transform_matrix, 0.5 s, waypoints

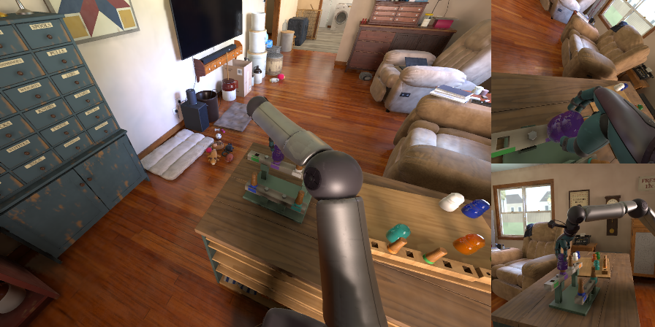R 652 321 234, 2 0 -100, 75 -66 2, 48, tips 14 15 125, 25 77 125, 7 79 125, -9 40 60, -21 40 55. Base. Camera 19 191 735, 66 30 -69, 41 -91 0
matrix: 0.663 0.748 0.020 0.652 0.748 -0.663 -0.005 0.321 0.009 0.018 -1.000 0.234; gripper: 0.048; thumb: 0.014 0.015 0.125; index: 0.025 0.077 0.125; middle: 0.007 0.079 0.125; ring: -0.009 0.040 0.060; little: -0.021 0.040 0.055
base: 0.000 0.000 0.000

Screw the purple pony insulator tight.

matrix: -0.395 0.918 0.014 0.650 0.918 0.396 -0.009 0.320 -0.013 0.009 -1.000 0.233; gripper: 0.049; thumb: 0.015 0.015 0.125; index: 0.024 0.079 0.125; middle: 0.007 0.078 0.125; ring: -0.009 0.040 0.064; little: -0.021 0.039 0.059
